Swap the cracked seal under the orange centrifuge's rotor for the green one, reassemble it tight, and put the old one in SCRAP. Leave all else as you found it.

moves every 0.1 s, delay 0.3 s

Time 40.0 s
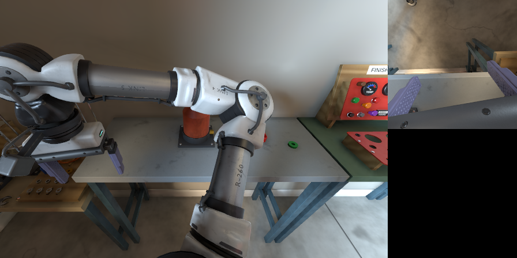C539 R442577303499600500402499480110e527544323

hold
R500498500
R500493500e500493500
R500486500e500486500
R500479500e500479500
R500475500e500477500
R500473500e499475499
R500475500e499477500
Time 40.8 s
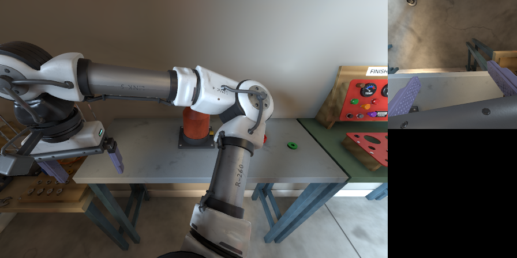C539 R442577303499600500402499480110e527544322

R500477500e500477500
R500477500e500477500
R500477500e500477500
R500477500e500477500
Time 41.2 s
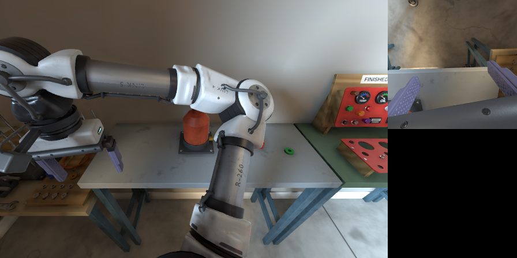C539 R442576303499600500402499480110e527543322

R500478500e500477500
R500478500e500477500
R500477500e500477500
R500477500e500477500
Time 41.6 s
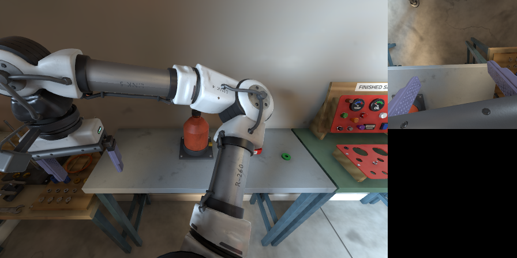C539 R442575303499600500402499480110e527543322

R500478500e500477500
R500482500e501479501
R500487500e501483501
hold
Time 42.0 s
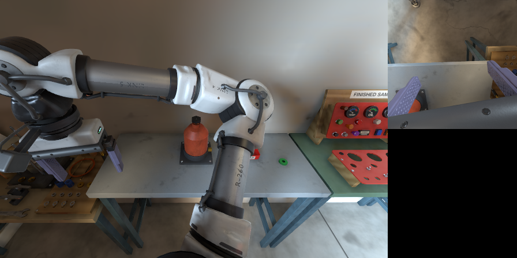C539 R442575303499600500402499480110e527543322

hold
hold
hold
hold
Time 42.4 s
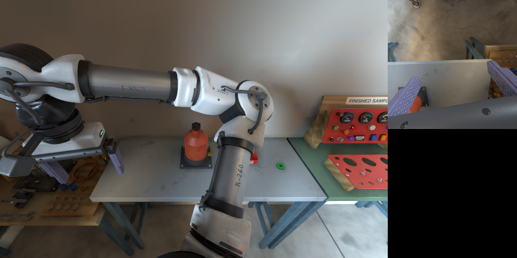C539 R442578303499600500402499480110e527544323

hold
B500499500
B499494500
B497487500
B495479500
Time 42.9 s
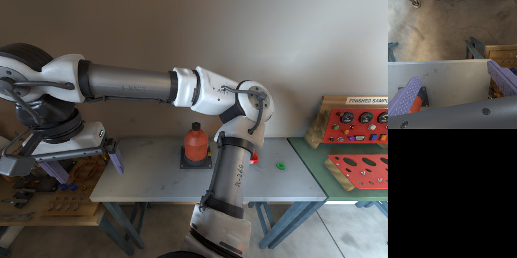C539 R442577303499600500402499480110e527544323

B494473500
B493468500
B492463500
B491460500
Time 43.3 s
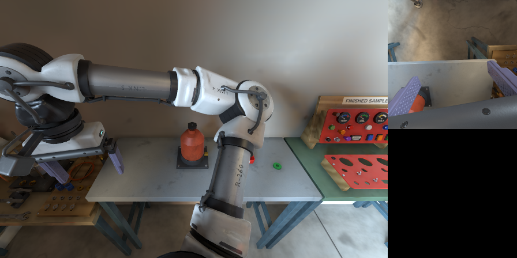C539 R442577303499600500402499480110e526544323

B490457500
B490456500
B490456500
B491457500
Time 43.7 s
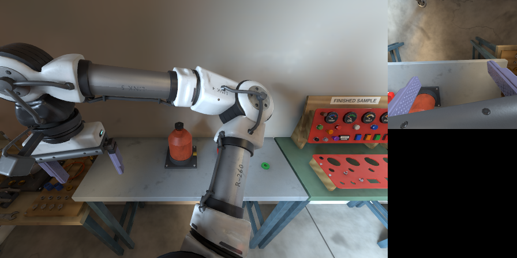C539 R442577303499600500402499480110e525544323

B491459500
B492463500
B493468500
B494473500
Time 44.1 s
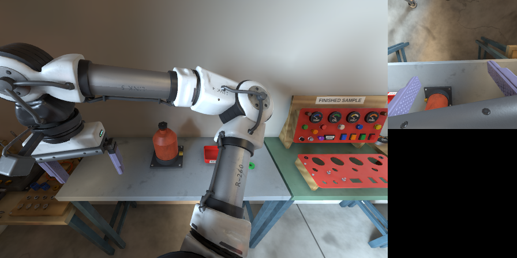C539 R442577303499600500402499480110e525544323

B495479500
B497486500
hold
hold
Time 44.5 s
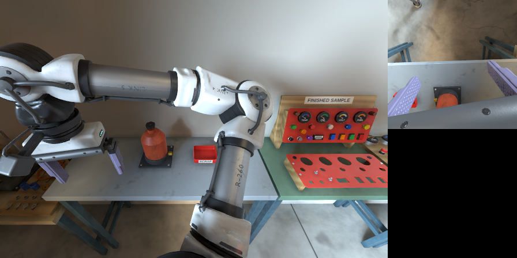C539 R442577303499600500402499480110e526544323

hold
hold
hold
hold
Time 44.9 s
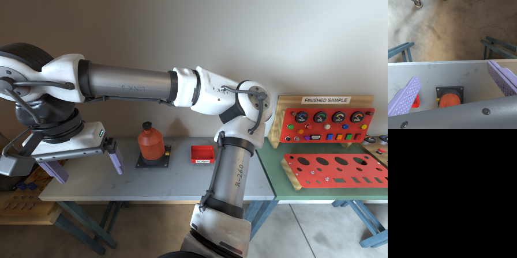C539 R442577303499600500402499480110e527544323

hold
R500501506500504500500
R501501513500509500460
R502502522500520500460
R502503527500532500460
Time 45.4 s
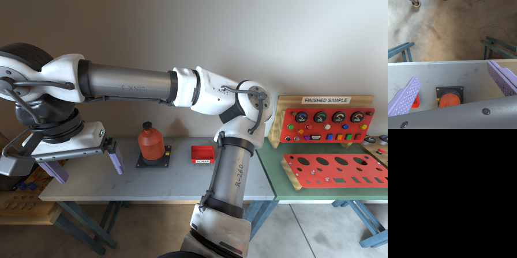C539 R442577303499600500402499480110e527544323

R502504530500542500500e508493492
R502505531501548500466e506496495
R502505531501551500500e503501499
R502505530501552500500e502500499
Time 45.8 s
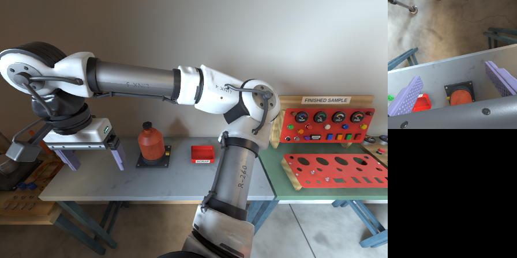C539 R443578311499600500400499506096e530542321

R502505529500552500500e500503502
R502505530500552499500e499501501
R502505531500551500500e499499500
R502506532501551500500e498503502
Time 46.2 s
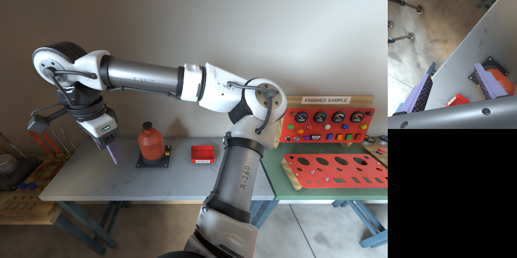C539 R443580323500600500427500568063e531542319

R502505532501552500500e498500501
R502506532501552499500e495506505
R502506533501552499500e495503504
R502507532501551500500e495499502
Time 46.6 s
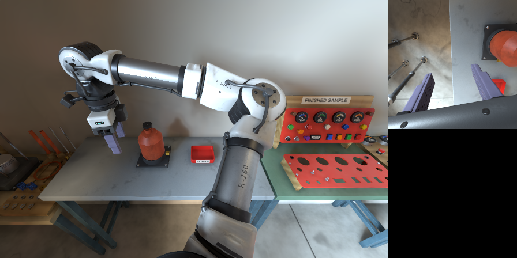C539 R444582335500600500490500599062e531542320

R502507533501552500500e495503504
R502507532501552500500e493505505
R502508531500552500500e492501504
R502507530501551500500e492502504
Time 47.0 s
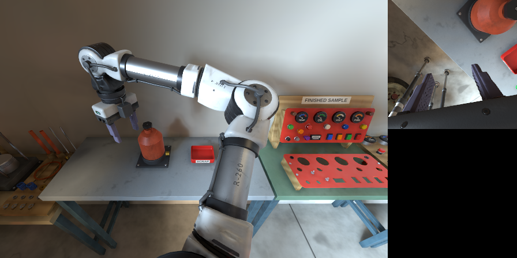C539 R445585348501600500558500582062e529543321

R502507529501551500500e492507507
R502508528501552500500e491505506
R502508527501552499500
R501508525501552499500e490498502
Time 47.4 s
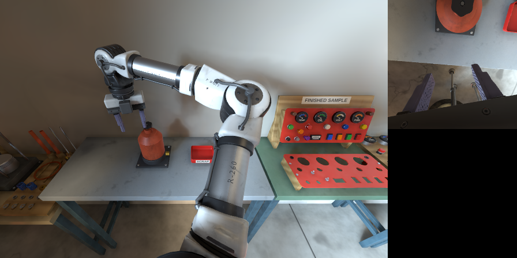C539 R446587361500600499597500523062e526544323

R501508524501551500500e491508507
R501510524501551500500e491510507
R502512524501548500500
R502513521501542500500
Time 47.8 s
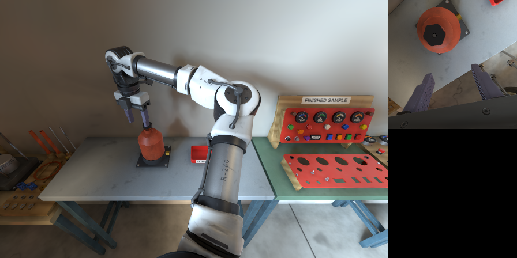C539 R446591372500600500589499453062e522545325

R501512515501530500500
R500511509500517500500
R500507504500507500500
hold
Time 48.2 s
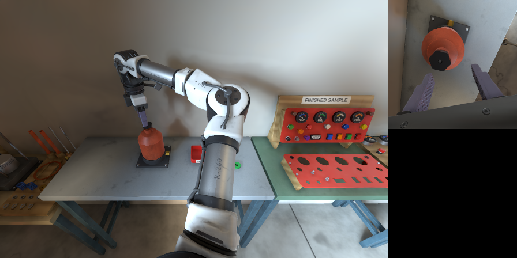C539 R447595381500600500541500409062e519548327

hold
hold
hold
R500502502500497500500
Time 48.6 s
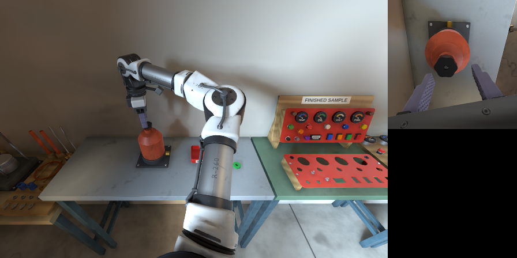C539 R447598384500600500526500404062e518549328

R500504503500492500500
R501507505500488500500
R501509506500485500500
R501511506500486500500
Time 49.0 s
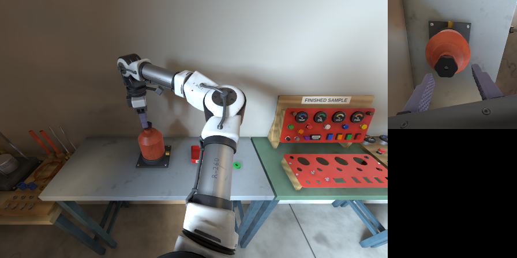C539 R447598384500600500529500404062e518549328

R501513504500490500500
R501514502500495500500
R500513501
R500508500
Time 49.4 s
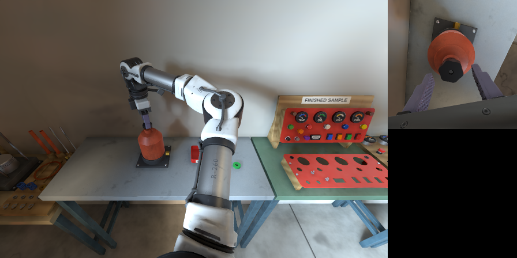C539 R448602386500600500546500411062e517552329

hold
hold
R500499500500500500466
hold
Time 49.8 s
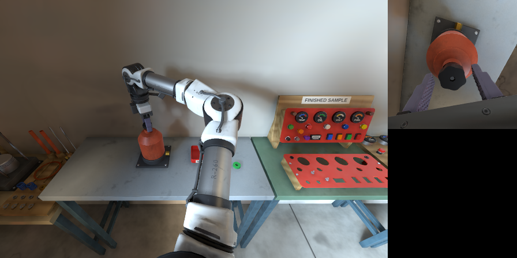C539 R448606387500600500549500413062e518554330

hold
hold
hold
R500500500
hold
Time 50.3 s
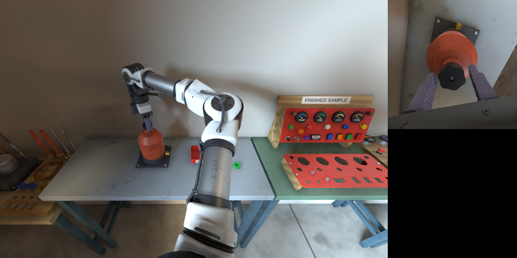C539 R448606387500600500549500413045e518554330

hold
R500500500500491500500
R500500500500481500500
R500500500500469500500
R500500500500461500500
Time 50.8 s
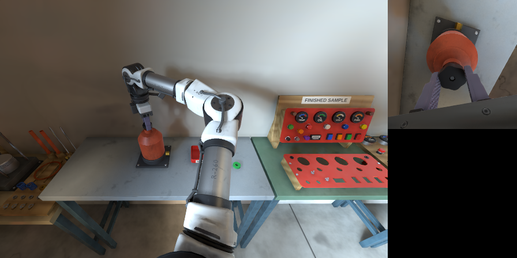C539 R448606387500600500549500413039e518554330

R500500500499451500500
R500500500499444500500
R500500500499440500500
R500500500499440500500
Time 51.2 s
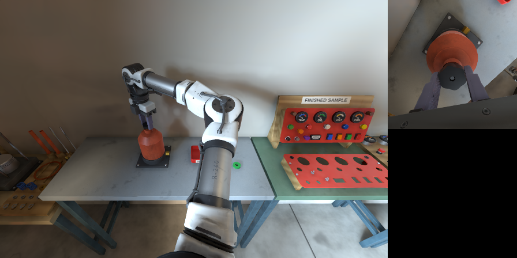C539 R448606387500600500582500443039e518555330

R500500500499440500500
R500500500499439500500
R500500500499439500500
R500500500499439500500
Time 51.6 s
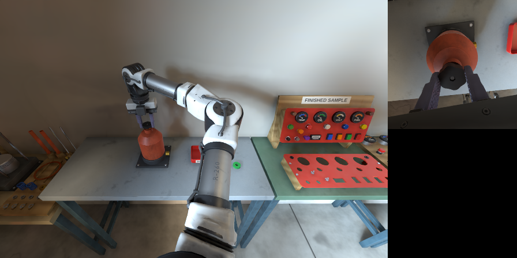C539 R448606387500600500598500521039e518558331

R499500500499439500500
R499500500499439500500
R499500500499439500500
R499500500499439500500
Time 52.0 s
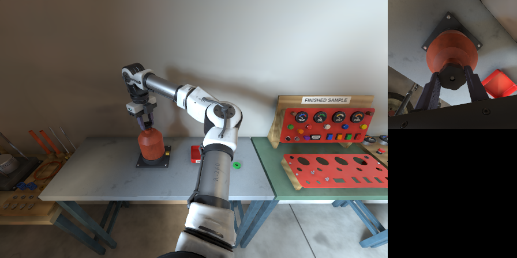C539 R448606387500600500550500587039e518561332

R499500500498439500500
R499500500498439500500
R499500500498439499500
R499500500498439499500
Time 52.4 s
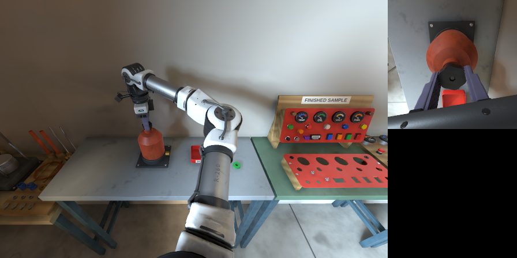C539 R448606387500600501469499595039e518563332

R499500499499440499500
R499500499499440499500
R499500499499439499500
R499500499499442499510
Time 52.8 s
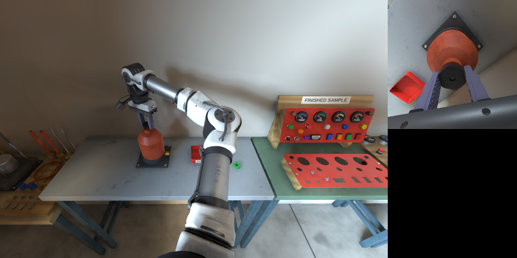C539 R448606387500600501408500540039e518565333

R499500499499462499500
R500500499499484499500
R500500500
R500500500500504499500
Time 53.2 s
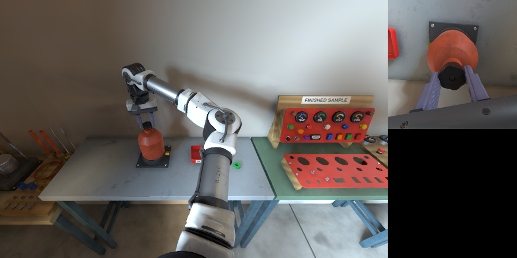C539 R448606387499600501407500463040e518567333

R500500500500524500500e498492500
R500500500500547500500e501487497
R501500500501561500500
R500500500501563500500
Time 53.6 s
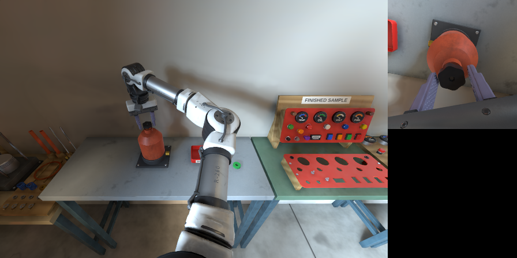C539 R448606387500600500408501461049e518567333

R500500500501563500500
R500500500500563500500
R500500500500563500500
R500500501501563500500
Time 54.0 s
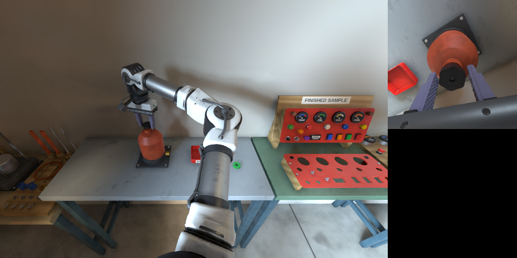C539 R448606387500600501408500540049e518562332

R500500500501564500500
R501500499501564500500
R500500500501563500500
R500500500500563500500e499496499
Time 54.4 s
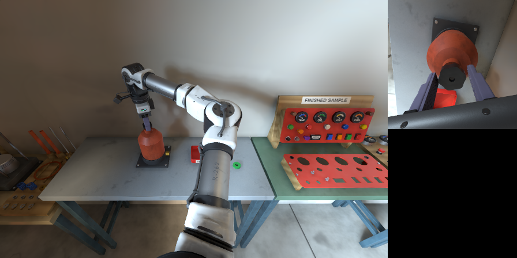C539 R448606387500600500471500596049e518560332

R500500500500563500500
R500500500501563500500
R500500500501563500500
R500499500501563500500
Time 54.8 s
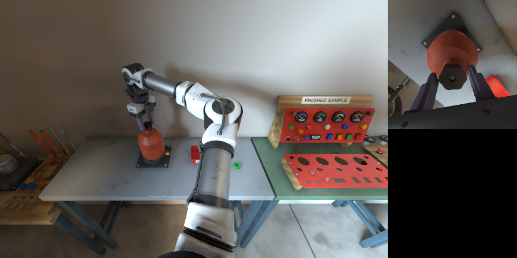C539 R448606387500600500555500583049e518557331

R501500500500564500500
R500500500500564500500
R500500500500563500500
R500500500501563499500e499494498
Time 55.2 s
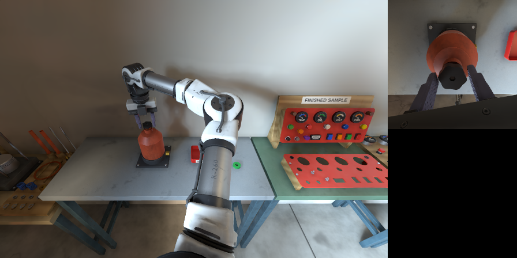C539 R448606387500600500599500512049e518554330

R500500500501563499500
R500500500501563500500e501504502
R500500501501563500500
R500500500500559500479e500501500
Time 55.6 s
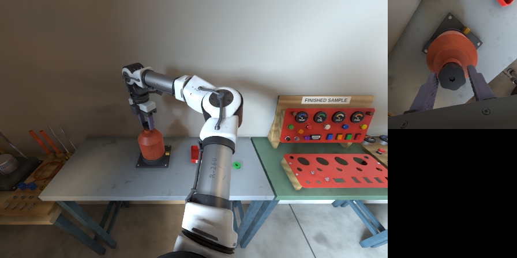C539 R448606387500600500572500431049e517550329

R500499500500539500500
R500500500500517500500
hold
hold
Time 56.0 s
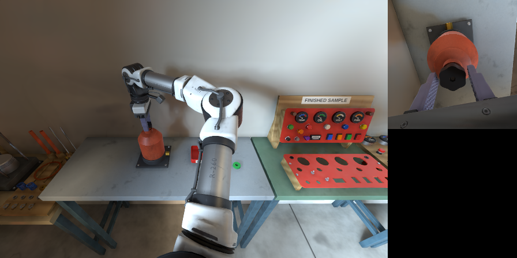C539 R448606387500600500498500400049e517550329

R500500500
R500500500500496500500
R500500500500475500500
R500500500500453500500
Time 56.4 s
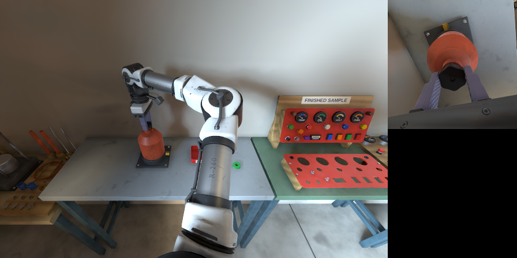C539 R448606387500600500492500400039e517550329

R500500500499440500500
R500500500499437500500
R500500500499437500500
R500500500498437500500
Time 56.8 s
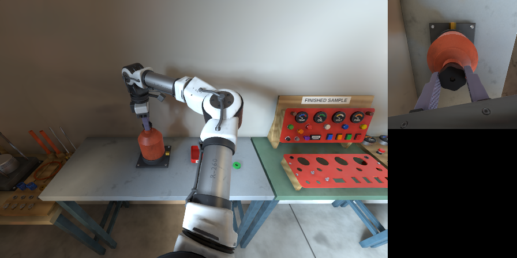C539 R448606387500600501533500406039e517551329

R500500499498437500500
R500500499499436500500
R500500499499436499500
R500500499499437499500
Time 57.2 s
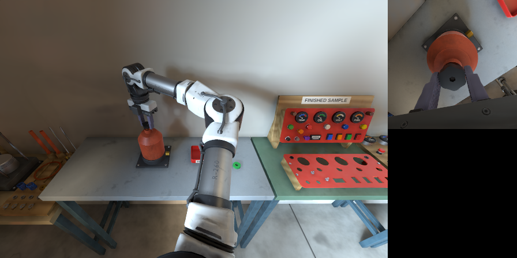C539 R448606387500600500593501464039e518555330

R500500499499437499500
R500500499499437499500
R500500499499436499500
R500500499499436500500
